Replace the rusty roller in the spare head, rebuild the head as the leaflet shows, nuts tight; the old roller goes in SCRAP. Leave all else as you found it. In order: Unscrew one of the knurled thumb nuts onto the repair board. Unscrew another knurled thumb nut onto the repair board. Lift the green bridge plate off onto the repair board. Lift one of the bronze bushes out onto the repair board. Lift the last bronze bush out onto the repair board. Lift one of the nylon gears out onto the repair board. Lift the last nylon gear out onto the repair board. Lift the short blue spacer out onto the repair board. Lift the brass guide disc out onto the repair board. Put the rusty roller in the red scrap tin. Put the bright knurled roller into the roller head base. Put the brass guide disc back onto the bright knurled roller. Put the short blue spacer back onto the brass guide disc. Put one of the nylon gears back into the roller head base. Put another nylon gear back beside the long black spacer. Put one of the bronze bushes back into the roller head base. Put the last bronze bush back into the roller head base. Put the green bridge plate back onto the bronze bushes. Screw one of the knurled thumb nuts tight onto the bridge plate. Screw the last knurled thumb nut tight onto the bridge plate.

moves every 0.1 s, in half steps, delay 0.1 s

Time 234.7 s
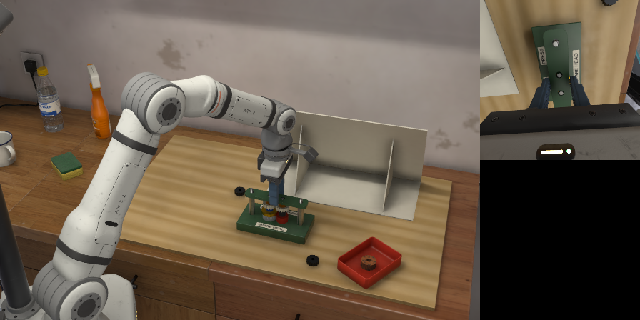C533 R516743578500600500464500407041e455642522

hold
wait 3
R500488500
R501474498
R506462487
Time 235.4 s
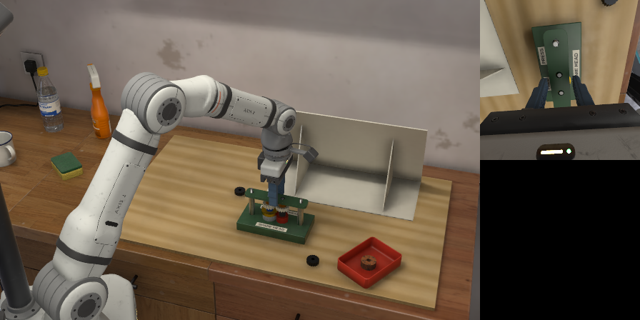C533 R516742578500600500464500407041e455642521

R515458471
R529470446
R544488423
R550500411
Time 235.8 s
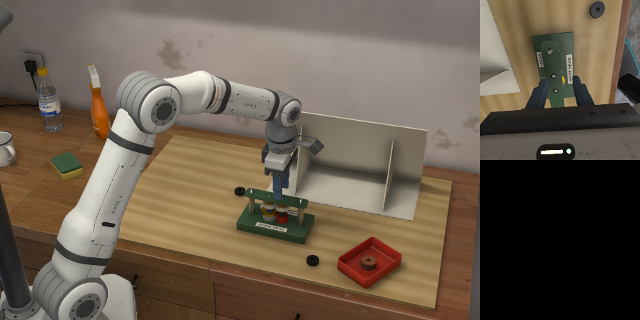C533 R520735571501600500464501407041e454639517

R553504407
R551512409
R546528416
R534548441
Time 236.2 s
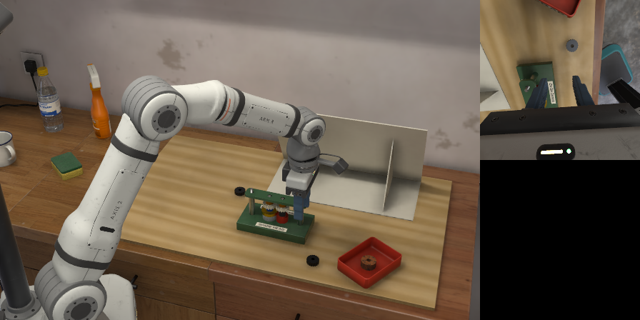C533 R531736552500600501464501407041e458638509

R521564467
R508572486
R501570496
R498548499
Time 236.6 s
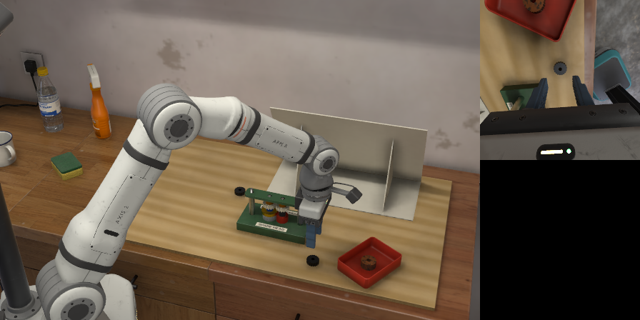C533 R536749543500600500464500407041e464642507

R498524501
R500508500
hold
R500500500
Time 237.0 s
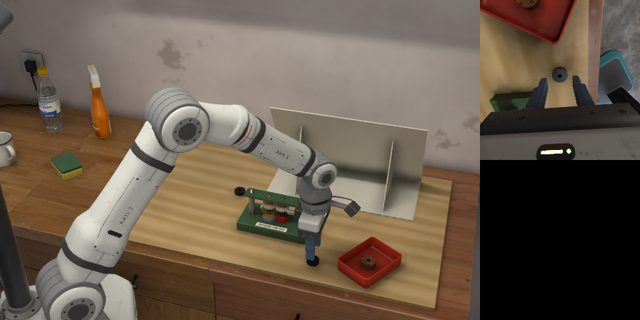C533 R536756542500600500464500407041e467644509

hold
hold
hold
R500510500
R500520500
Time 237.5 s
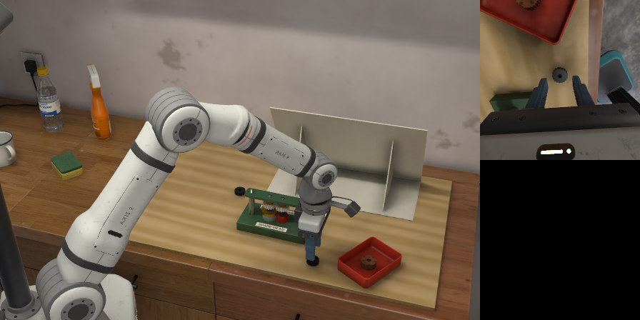C533 R536756542500600500464500407041e467644509

R500530500
R499536502
R499530502
R500518500
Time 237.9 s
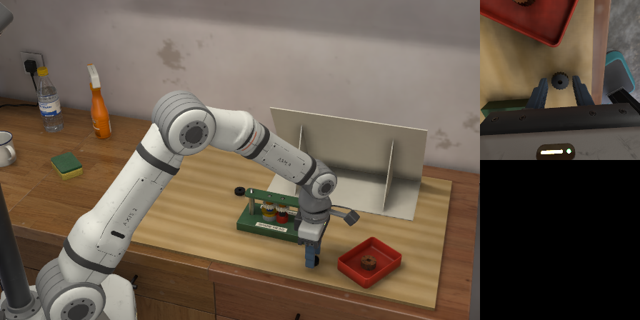C533 R536763543500600500464500407041e469647510

hold
R500500500
R500500500500500500484
hold
hold
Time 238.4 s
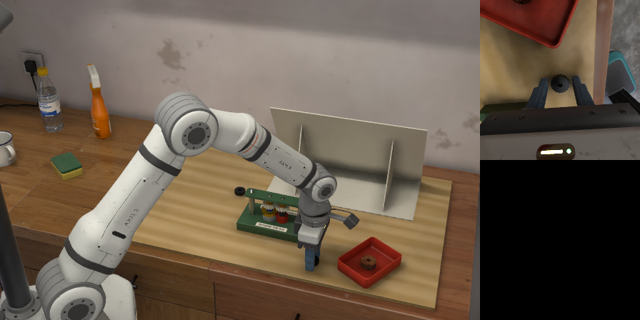C533 R536765543500600500464500407041e470648511

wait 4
R500498500500500500495
hold
hold
hold
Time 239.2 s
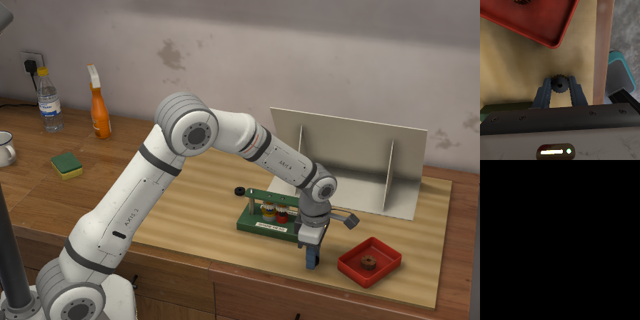C533 R536765543500600500464500407028e470648511

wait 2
R500486500
R500466500
R498436499
R498412501500498500500
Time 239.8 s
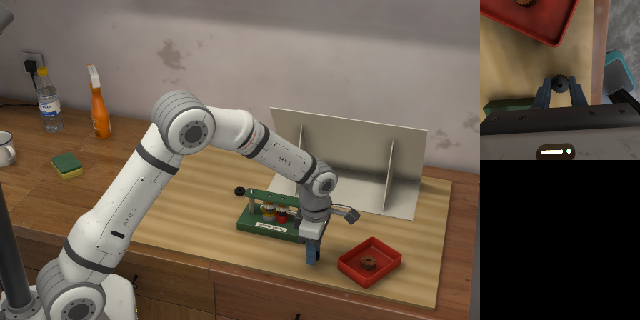C533 R536760543500600500464500407028e469646510

R497398511500492500500
R494398525500482500500
R489420551499464502500
R486446575499448502500
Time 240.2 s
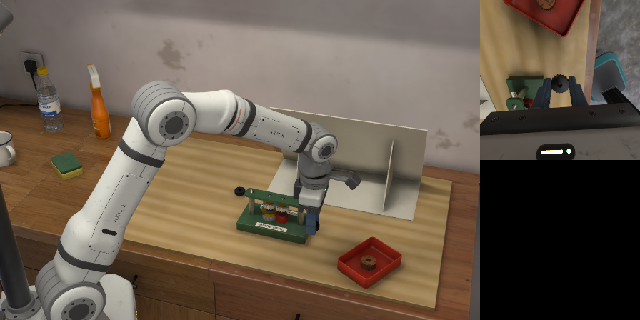C533 R535738547500600500474500403028e461640507

R485472592500438500500
R484492593500434500500
R486504579500442500500
R490510562502456501500
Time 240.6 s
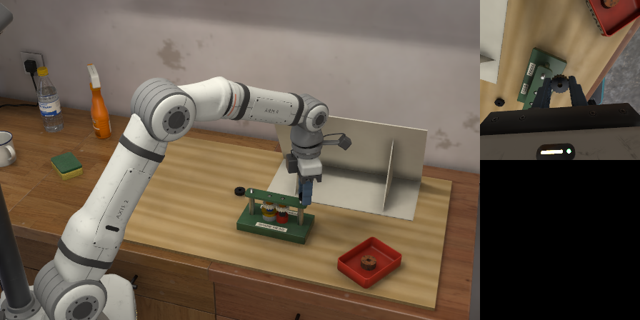C533 R532733566500600499521499402028e460642515

R494514534502476501500
R497514510
R500510500
hold
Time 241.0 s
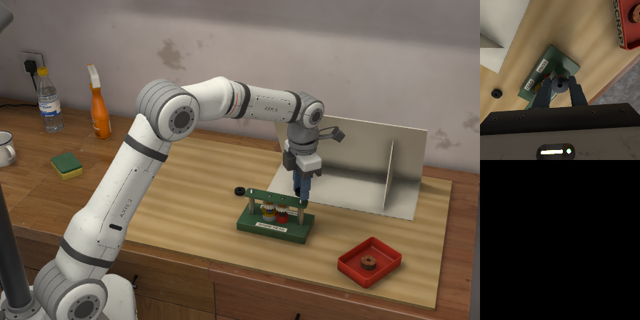C533 R531736572500600500535500406028e461645520

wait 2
R499500498
R501504498
R500508500
R500510500
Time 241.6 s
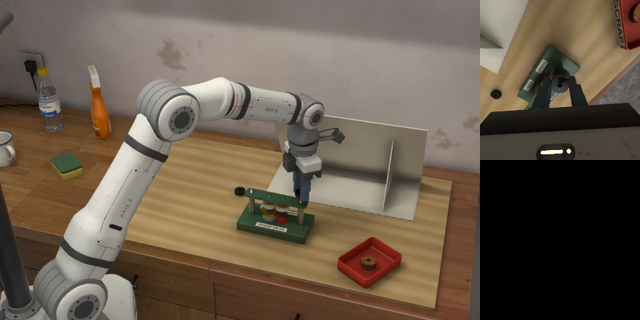C533 R531737572500600500535500406028e461645520

R500508500
R500508500
R500510500
R500510500
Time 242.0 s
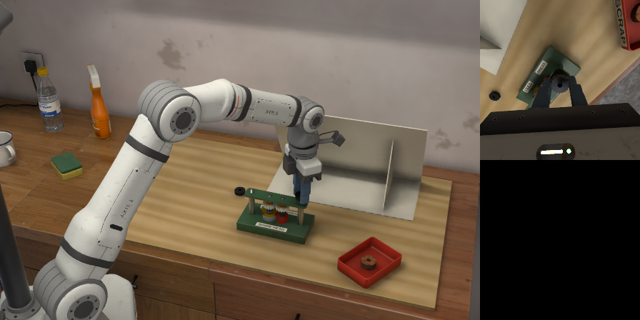C533 R531739572500600500535500406028e462646520

R500506500
hold
hold
R500504500501538498500
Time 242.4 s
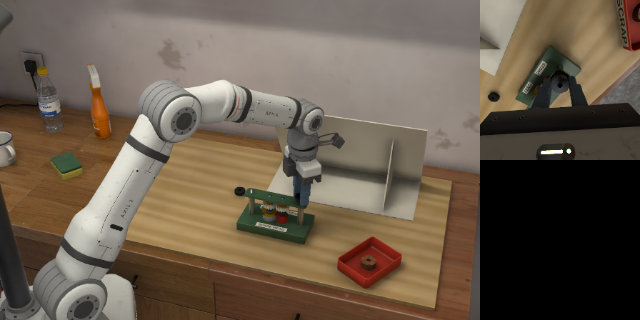C533 R531740572500600500535500406028e462646520

R500504500501576498500
R500504500500596500500
R500504500499606502500
R500504500500612500500
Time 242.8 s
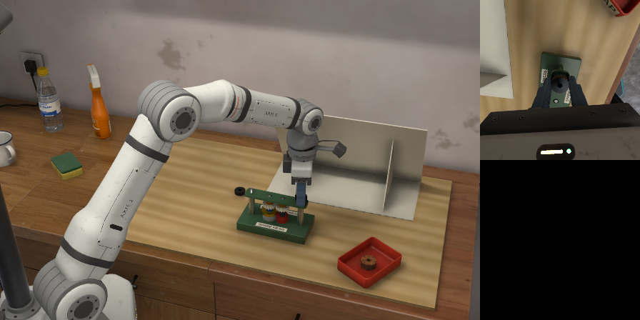C533 R531740572500600500479500402028e462646520

R500504500500612500500
R500504500499612502500
R500504500499612502500
R500504500500612500500
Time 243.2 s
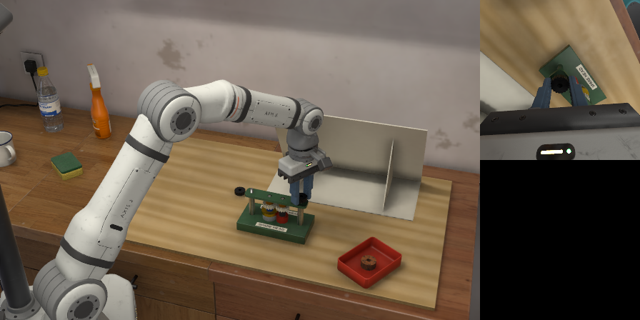C533 R531740572500600500413500450028e462646520

R500504500500612500500
R500502500499612502500
R500502500499612502500
R500502500500612500500
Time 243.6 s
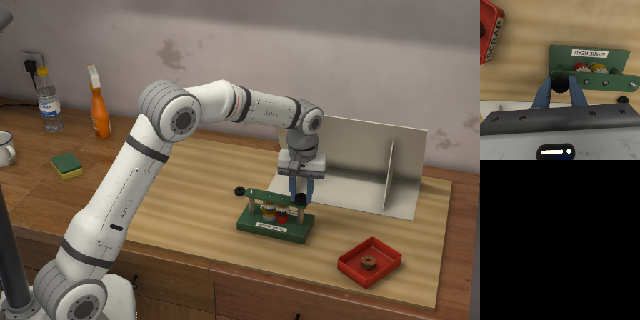C533 R531740572500600500409500541028e462646520

R500502500500612500500
R500502500499610502500
R500502500500610500500
R500502500500610500500
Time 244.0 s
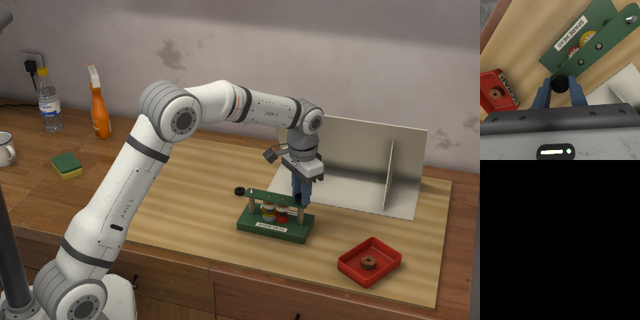C533 R531740572500600499460500591028e462646520

R500502500500612500500
R500502500500612500500
R500502500500610500500
R500502500500610500500
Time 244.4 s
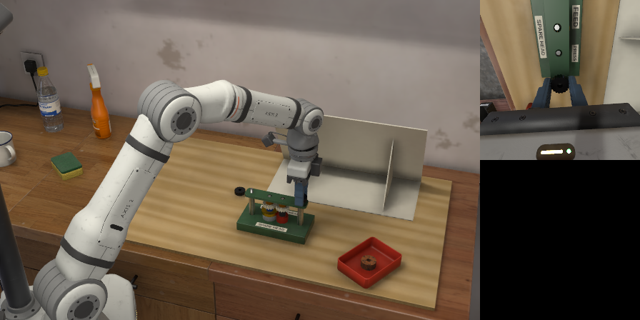C533 R531740572500600500541500591028e462646520

R500502500500610500500
R500502500500610500500
R500502500500612500500
R500502500500612500500
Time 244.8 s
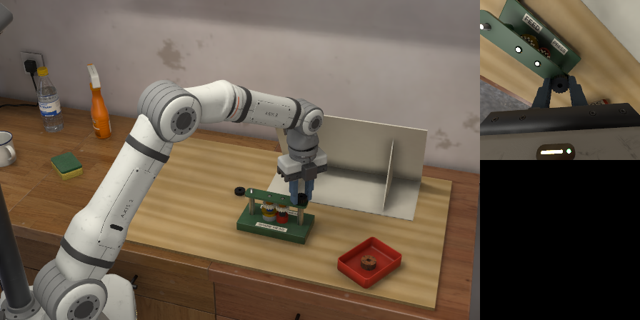C533 R531740572500600500595500531028e462646520

R500502500500608500500
R500502500500600500500
R500502500500586500510
R500502500500552500509
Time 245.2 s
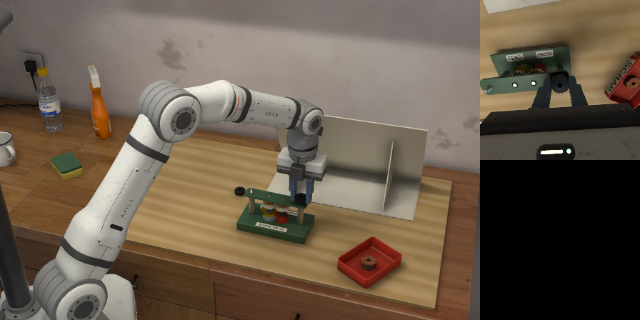C533 R531740572500600500589500455028e462646520

hold
R500502500500502500500
hold
hold
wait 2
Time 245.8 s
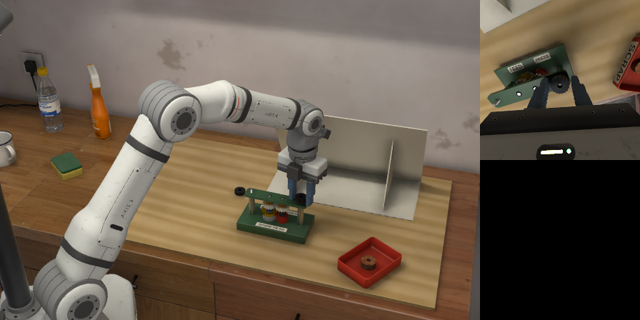C533 R531741572500600500581500442037e462646520

R500498500502464501500
R500498500502426501500
R500500500500404500500
R500500500500394500500
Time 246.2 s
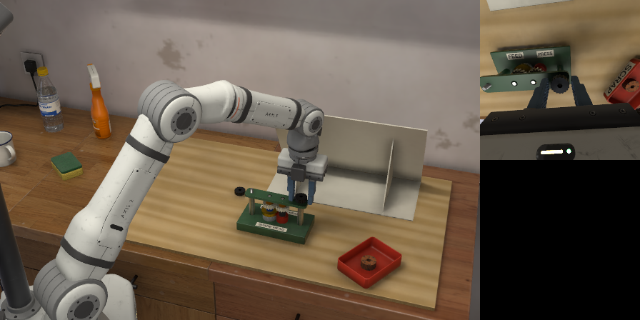C533 R531740572500600500597500474037e462646520

R500500500500390500500
R500498500501390498500
R498498499501390498500
R498498499500388500500
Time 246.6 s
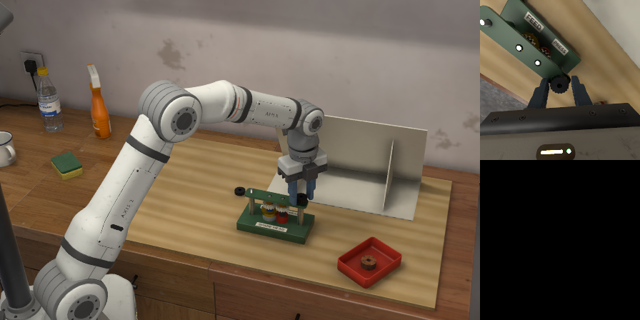C533 R531740572500600500584500554037e462646520

R500500500500388500500
R502500501500390500500
R500500500500390500500
R498498499500390500500
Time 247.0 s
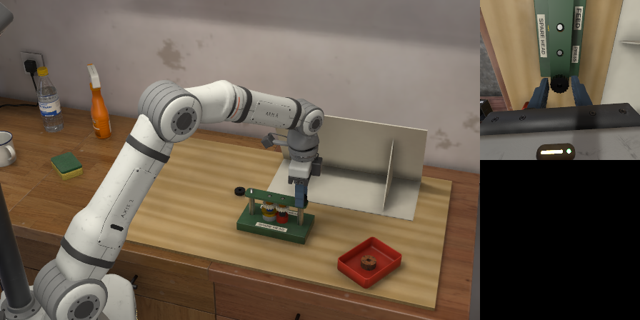C533 R531740572500600500516500599037e462646520

R498500499500390500500
R500500500500390500500
R500500500500388500500
R500498500500388500500
